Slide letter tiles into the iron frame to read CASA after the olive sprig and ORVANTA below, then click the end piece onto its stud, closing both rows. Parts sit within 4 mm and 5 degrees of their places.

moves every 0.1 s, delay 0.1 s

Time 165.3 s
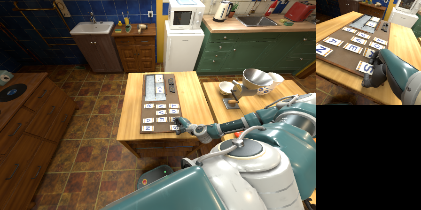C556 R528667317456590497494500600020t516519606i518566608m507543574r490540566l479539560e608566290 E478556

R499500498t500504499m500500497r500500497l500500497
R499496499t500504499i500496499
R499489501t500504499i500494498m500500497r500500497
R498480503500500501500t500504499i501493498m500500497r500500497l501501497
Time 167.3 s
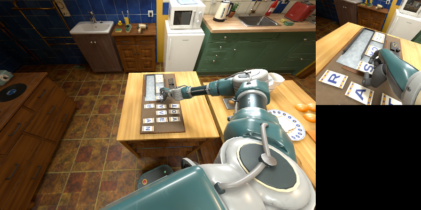C556 R504661376455589497495501600019t517523607i518568609m507545563r490543556l478542551e582567318 E478556

Rt499501499m500500501r500500501l501500501e499502500
Rm500499502r500500502
Rr500499502l501499502
R499501500t499502498i501494498
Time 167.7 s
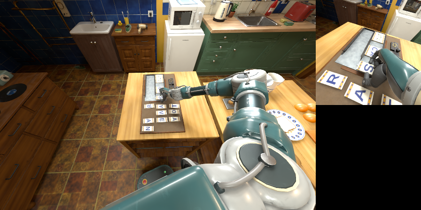C556 R503662376455589497495501600019t516522607i517567608m507544564r490543557l478542552e582568318 E478556

R500503501
R500506501
R500508500
R499508500
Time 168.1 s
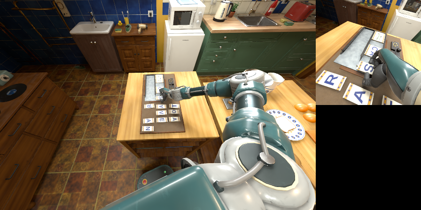C556 R503664377455589497495501600019t516522607i517568608m507544565r490542558l479541553e581569318 E478556

R499506499
R500504499500500500500
R500503498m500500501
Rt500503498
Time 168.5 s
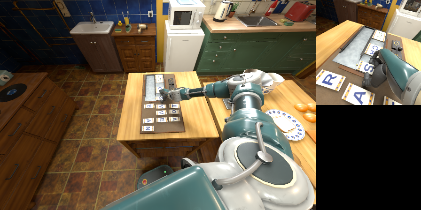C556 R503666378455589497495500600019t516522607i517567608m507544565r490542558l479541553e580571318 E478556

Rt500504498i501493498m500501499r500501499l500501499
Rt500505498m500501498r500501498
R499502499t500502499i501496499m500500499r500500499
R499502500t500499500i500499500m500499501r500499501l500499501
R499502501i500501500l500499501
R499501502t499498500i499502500
Rt499497500i499503500
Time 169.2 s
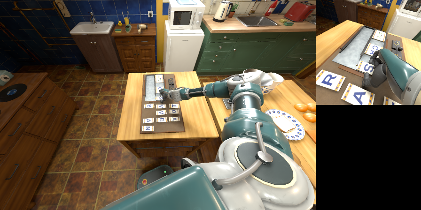C556 R503666378455589497495501600019t516521607i518567608m507544565r490542558l478541553e579571319 E478556

R499500500502500500500t498497500i499503500
R499499500505500500500t498495501i499507500m500500503r500500502l501499502
R500499499507500500500m500500506r500500504l501499504
R500499499507501500500t499496501m500500506
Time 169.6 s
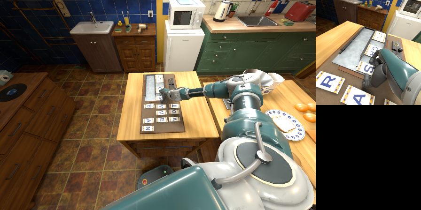C556 R503666379455589500495498600025t515518607i517572608m507544566r490541559l478540553e580572318 E478556

R499499498507501500500t499497500m500500505r500500503l500500503
R499499501507500501500m500500503r500500502l500500502
R499500506507500501500r500500502
R499500514505501500500r500500502l500500502
